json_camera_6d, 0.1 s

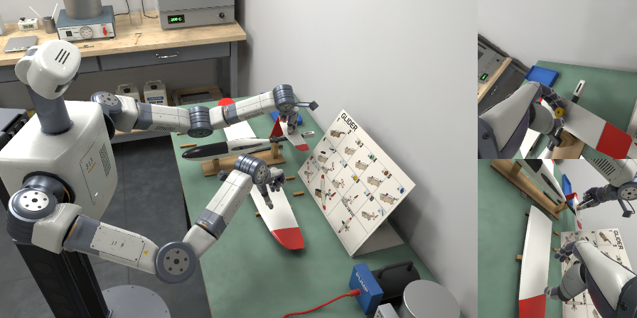R 108 120 1269, 34 79 51, 24 -59 77, 64, tips 15 7 125, 23 86 125, 6 86 125, -10 40 66, -21 39 60. L 202 -116 1544, 1 79 62, -30 59 -75, 18, tips 16 -31 124, 24 -65 125, 6 -63 125, -10 -40 66, -22 -39 59. Base. Camera 1000, -1 -78 -62
{"right": {"position": [0.108, 0.120, 1.269], "rotation": [-0.910, 0.136, 0.391, 0.241, -0.595, 0.767], "gripper": 0.064, "thumb": [0.015, 0.007, 0.125], "index": [0.023, 0.086, 0.125], "middle": [0.006, 0.086, 0.125], "ring": [-0.010, 0.040, 0.066], "little": [-0.021, 0.039, 0.060]}, "left": {"position": [0.202, -0.116, 1.544], "rotation": [0.955, 0.175, -0.241, -0.298, 0.593, -0.748], "gripper": 0.018, "thumb": [0.016, -0.031, 0.124], "index": [0.024, -0.065, 0.125], "middle": [0.006, -0.063, 0.125], "ring": [-0.010, -0.040, 0.066], "little": [-0.022, -0.039, 0.059]}, "base": [0.000, 0.000, 0.000]}

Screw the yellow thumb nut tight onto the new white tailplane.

{"right": {"position": [0.109, 0.120, 1.269], "rotation": [-0.910, 0.136, 0.391, 0.241, -0.595, 0.767], "gripper": 0.064, "thumb": [0.015, 0.007, 0.125], "index": [0.023, 0.086, 0.125], "middle": [0.006, 0.086, 0.125], "ring": [-0.010, 0.040, 0.066], "little": [-0.021, 0.039, 0.059]}, "left": {"position": [0.202, -0.116, 1.545], "rotation": [0.868, 0.299, -0.397, -0.497, 0.540, -0.679], "gripper": 0.000, "thumb": [0.017, -0.051, 0.117], "index": [0.023, -0.056, 0.122], "middle": [0.006, -0.051, 0.121], "ring": [-0.010, -0.041, 0.064], "little": [-0.021, -0.039, 0.058]}, "base": [0.000, 0.000, 0.000]}
